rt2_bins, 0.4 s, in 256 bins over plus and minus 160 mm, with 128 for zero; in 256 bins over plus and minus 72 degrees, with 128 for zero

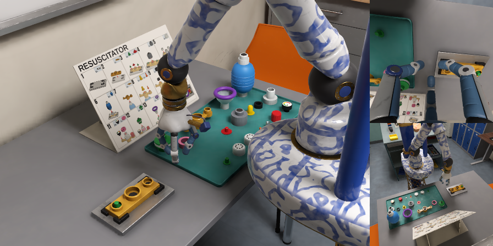R 375 202 124, 0 1 -100, 42 91 1, 34, tips 0 -25 146, 22 12 146, -22 12 146. Base. Camera -248 896 833, 54 -64 -55, -78 -63 -3

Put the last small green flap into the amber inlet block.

0 108 56 113 128 128 127 194 128 128 128 128 128 128 128 128 128 128 128 128
